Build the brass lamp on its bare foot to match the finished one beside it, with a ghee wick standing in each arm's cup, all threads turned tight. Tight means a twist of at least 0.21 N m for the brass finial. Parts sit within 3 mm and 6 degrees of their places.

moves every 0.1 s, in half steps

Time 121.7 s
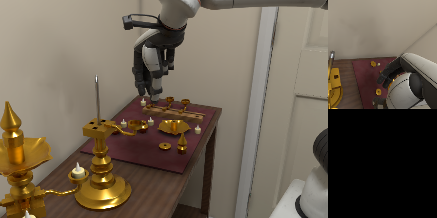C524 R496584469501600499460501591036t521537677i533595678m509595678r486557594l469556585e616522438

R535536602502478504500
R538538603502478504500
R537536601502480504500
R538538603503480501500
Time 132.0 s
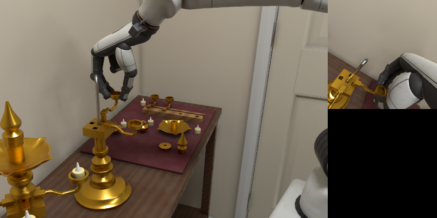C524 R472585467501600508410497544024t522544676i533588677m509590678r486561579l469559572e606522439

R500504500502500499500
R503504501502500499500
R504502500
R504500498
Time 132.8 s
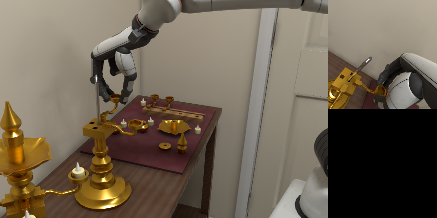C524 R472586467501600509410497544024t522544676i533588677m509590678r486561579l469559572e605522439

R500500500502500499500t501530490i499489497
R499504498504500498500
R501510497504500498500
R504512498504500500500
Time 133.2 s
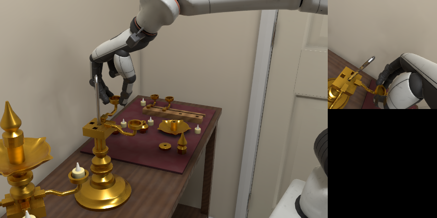C524 R472588466503599511410497544024t522544676i534588677m509591678r486561579l469559572e604522439

R503510501
R503508501
R503508501
R503506501
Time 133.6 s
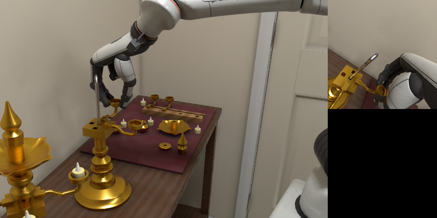C524 R472590467502599512410497544024t522544676i534588677m509591678r486561579l469559572e605522439

hold
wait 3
R503498501
hold
hold
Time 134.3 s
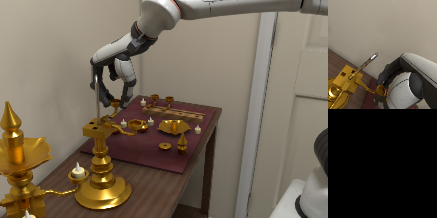C524 R472590467502599512410497544024t522544676i534588677m509591678r486561579l469559572e605522439

hold
R503498501
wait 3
Rt500521494i498493498m499488496
R502502499t500506499i500498500m500496499
R501502497t500499500i500501500m500501500
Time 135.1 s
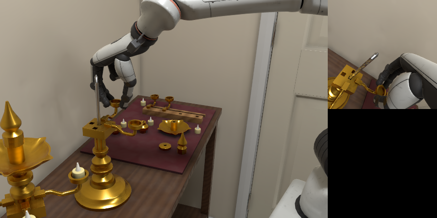C524 R472590467502599512410497544025t521543677i534588678m509592679r486561579l469559572e605522439

Rt500499500i500501500
R502500499t501498500i500502500m500502500
Rt501498500i500503500
Rt500497500i500503500m500503500
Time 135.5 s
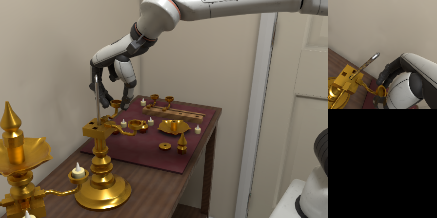C524 R472590466502599512410497543031t522541677i534591677m509594679r486561579l469559572e605522439

hold
Rt500498500i500502500m500501499r500499502l500499502
Ri500502500r500497509l501497507
R503498501500502500500t500499500r500498507l501498505
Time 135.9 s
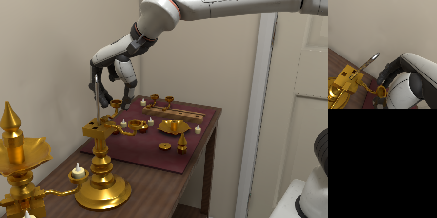C524 R472590466502599512410497544035t522538677i534594677m509595678r486558585l469557577e605522439

R508502502497506499500i500502501l501498508
R513504502494512501500r500498505l501499506
R519504501493516504500
R524504498493520504500r500498504
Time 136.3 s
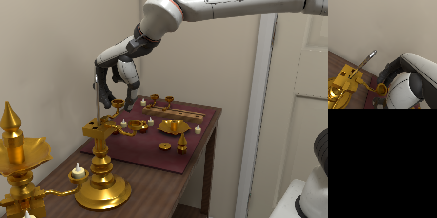C524 R475591466502600508415498552036t521538677i534595678m509596678r486556591l470555584e606522439

R527502492490524503500r500500503
R526498486489526504500l500500501
R528498480492528502500r500501502
R526498477496528500500
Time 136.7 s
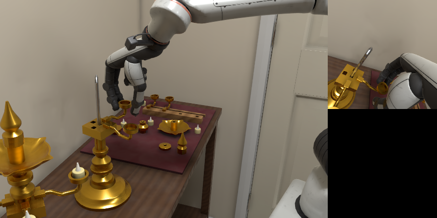C524 R480592462500600501427499569036t521538677i534595678m509596678r486557593l469556585e610522438

R524498473498530501500m500499500
R523500471500530500500
R520500469499528498500
R517498468499528498500
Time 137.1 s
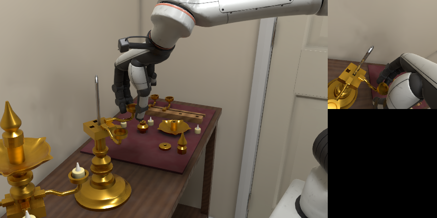C524 R485592456498600500445499583036t521538677i534595678m509595678r486557594l469556585e611522438

R514500467501528497500
R512500464501530497500
R509500463499530498500
R506500465498530496500
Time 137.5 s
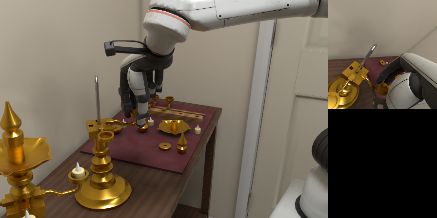C524 R487592449498600500465499594036t521538677i534595678m509595678r486557594l469556585e606522437

R501500465498528496500m500499500
R498500462499528498500
R496500463499528498500
R495500466499528498500
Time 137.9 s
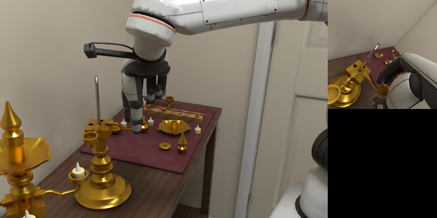C524 R486592441499600500486500599036t521538677i534595678m509595678r486557594l469556585e598523434

R494500472499524498500
R493500479499520498500
R496500484499514498500
R496500489499510498500
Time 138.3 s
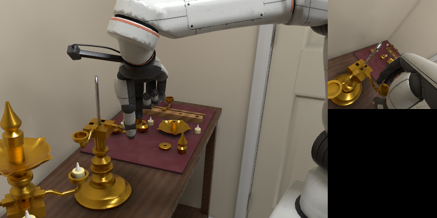C524 R485592436499600500500500600036t521538677i534595678m509595678r486557594l469556585e590525431

R501498497
R503498505
R504498507
hold
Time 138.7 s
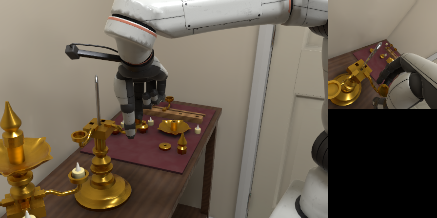C524 R485592437500600500502500600036t521538677i534595678m509595678r486557594l469556585e589526431

hold
R503492501m500501500
R503470501
R503442501500498500500
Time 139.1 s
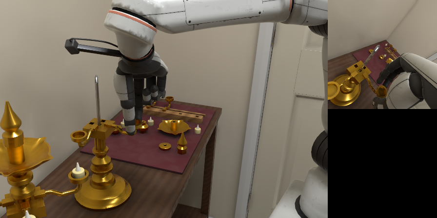C524 R485587437500600500501500600036t521538677i534595678m509596678r486557594l469556585e589526431

R503420505500492500500
R504418516500484500500
R513456552500478500500
R521504589500476500500
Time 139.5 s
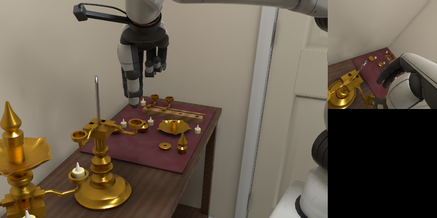C524 R487575444500600500488500599036t521538677i534595678m509596678r486557594l469556585e593524433

R525530605500476500500
R524536607501474502500
R523536606501476502500
R525536605501476502500
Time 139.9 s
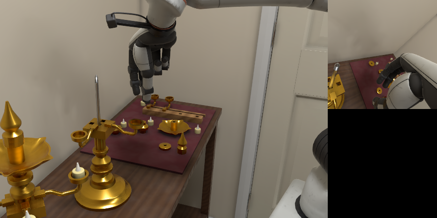C524 R491583467501600499470501595036t521538677i534595678m509596678r486557594l469556585e607522438

R527538608501476502500
R527538608502476504500
R525536605502476504500
R524538607504476503500
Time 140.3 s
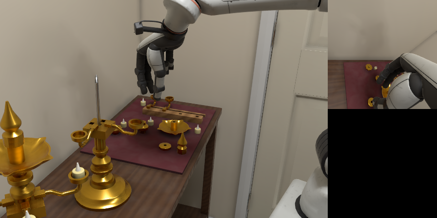C524 R496591490501600499452502588036t521538677i534595678m509596678r486557594l469556585e615522438

R524538607504476503500
R525538605502478504500
R525538605502478504500
R525538605504476503500
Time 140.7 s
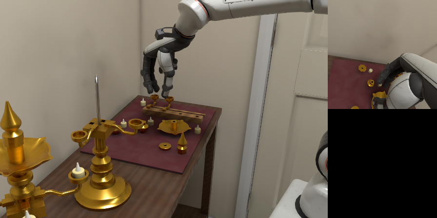C524 R501599512501600499436501577036t521538677i534595678m509596678r486557594l469556585e614522438

R526540606503476501500
R526538606501478502500
R525540609502476504500
R525540609502476504500
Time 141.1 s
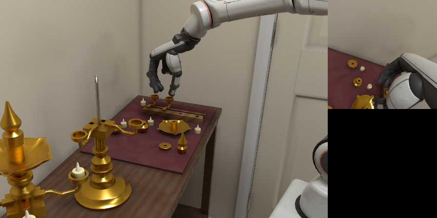C524 R505608535501600499423501564036t521538677i534595678m509596678r486557594l469556585e606522445

R526540606502478504500
R525538605501476502500
R525538605501476502500
R526540606501476502500
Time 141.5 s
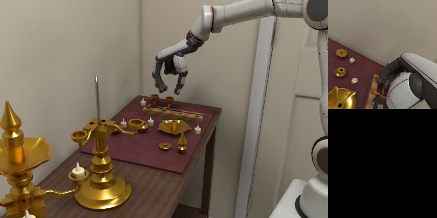C524 R510616557501600499412501548036t521538677i534595678m509596678r486557594l469556585e598526461

R524540603502478504500
R524538599504478503500
R521530580503482501500
R514520556501488502500
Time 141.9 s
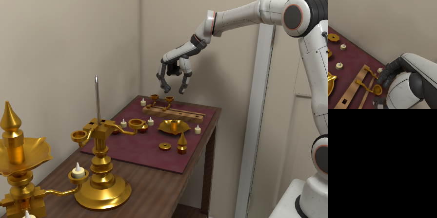C524 R514623577500600499406501534036t521538677i534595678m509596678r486557594l469556585e593535480

R507508526501494502500
hold
R499498498
hold
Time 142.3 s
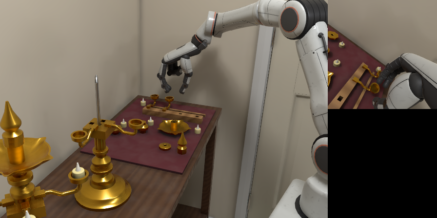C524 R515624579500600500405500533036t521538677i534595678m509596678r486557594l469556585e592538483

R497502499
R486518499500498500500
R474534498500494500500
R478544498
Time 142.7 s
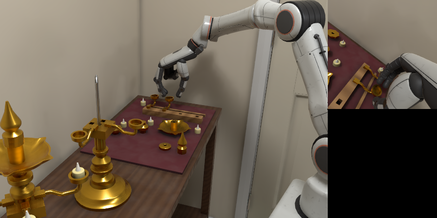C524 R511629579500600499405500530036t521538677i534595678m509596678r486557594l469556585e590540486

R491538500
R500520500
R501506497
hold
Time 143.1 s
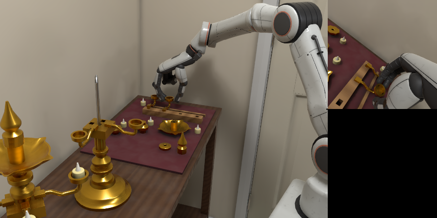C524 R510634579500600500405500530036t521538677i534595678m509595678r486557594l469556585e589541487

hold
hold
Rt500503500i500496500m500497500
Rt500506500i500494500m500495500
Ri500493500m500495500
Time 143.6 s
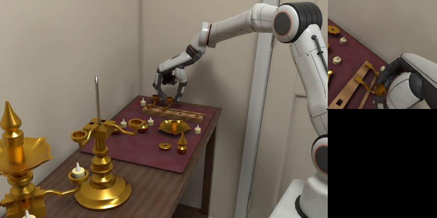C524 R510634579500600500405500530029t521541677i534592679m509591678r486557594l469556585e589541487

Rt500501500i500497500m500495500
R502498499t500505498i499495498m500498499
Rt501518495i498491497m500494497r500501497l501500497
Rt503530490i498486495m500490495r500500496l501501496
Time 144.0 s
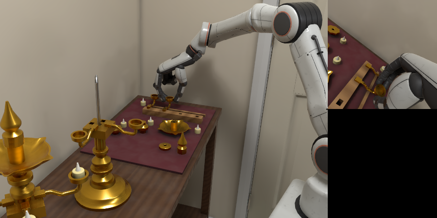C524 R510634579500600500405500530026t521542676i534590678m509589677r486557592l470556583e589541487

Rt503532489i498484495m499487495r500500496
Rr499500496l501501496
Rt504530490r499500496
Rr500500496l501501497
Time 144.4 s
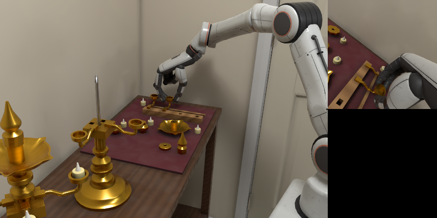C524 R510634579500600500405500530025t521543676i535590678m508589677r486557587l470557579e589541487

Rt504523493i497487496m500490496r500501496l500501497
Rt503521494i497488497m500492497r500501496l500501497
Rr500501496l500501497
Rt503524493i498486496m500490496r500501496l500501497
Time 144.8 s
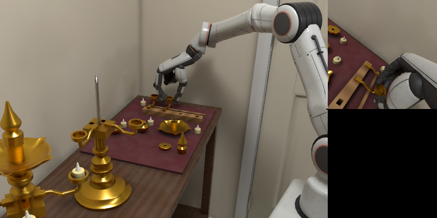C524 R510634579500600500405500530025t521543676i534590679m508589677r486558582l469558575e589541487

R499498498t504527491i498484495m500489495l500501497
Rt504530490i497483494m500487494r499502498
hold
Rm499488495r499502499
Rr500502499
hold
R501490497
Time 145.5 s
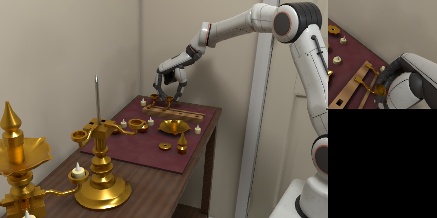C524 R510634579500600499405500530025t520543676i534589678m508589677r486561579l469559572e589541487

R501480497
R499472498
R500470500
R502464499
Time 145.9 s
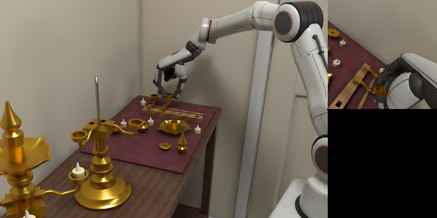C524 R510629579500600500405500530025t520543676i534589678m508589677r486561579l469559572e589540486

R501450497
R494444476t504527491i498485495m500490496
R481448444t504523493i498487496m500492497
R470454416501500502500t504526492i498485495m500491496
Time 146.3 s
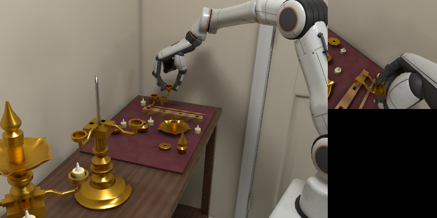C524 R508619574500600500405500530025t522543676i534590678m508588677r486561579l469559572e591536480

R468460404t504529491i497484495m500490496
R467464402t503530490i497483495m500489496
R468464404500500500500i497482494
R466464400
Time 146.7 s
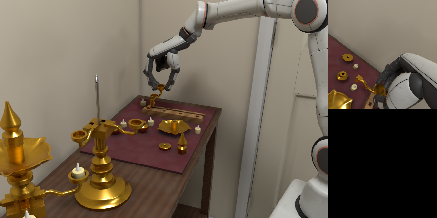C524 R501611553499600501405498531024t522544676i534591679m508587677r486561579l469559572e594528465

R466464400500502500500
R468466404
R468464404
R468464404499500503500
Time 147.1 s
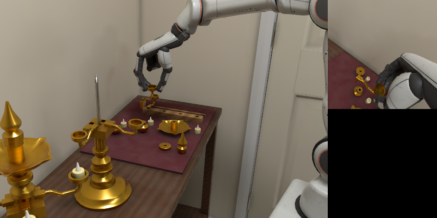C524 R494604531499600502405498532024t522544676i534590678m508587677r486561579l469559572e599524453

R468464404
R469464401
R468466404500500500500
R468466404
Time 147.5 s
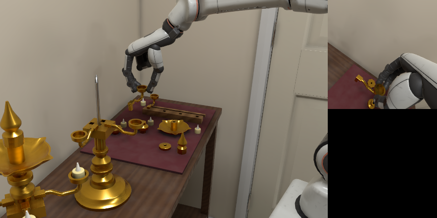C524 R486597510498600503405497532024t522544676i534590678m508587677r486561579l469559572e605523444

R467464402
R468464404499500503500
R468464404
R469466401
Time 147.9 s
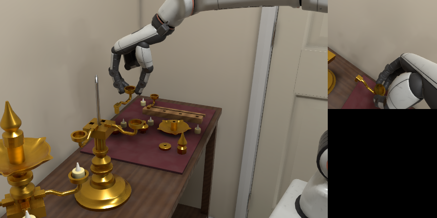C524 R479590489497600504406496533024t522544676i534590678m508587677r486561579l469559572e608522440

R468466404500502500500
R472470415
R479476436
R488484461
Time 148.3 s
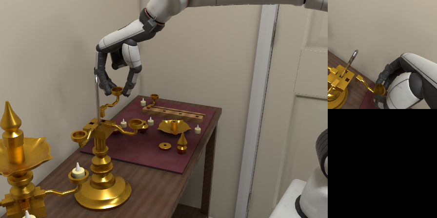C524 R473583471497600505406495534024t522544676i534590678m508587677r486561579l469559572e608522439

R497494486
R502498499
Rt502529490m500491496
hold
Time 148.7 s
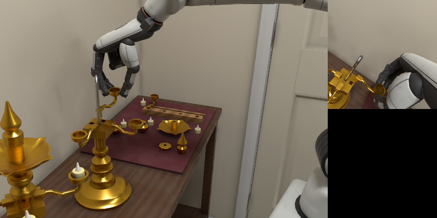C524 R472583469497600504406496533024t522544676i534590678m509587677r486561579l469559572e608522439

hold
hold
hold
R504498503
hold
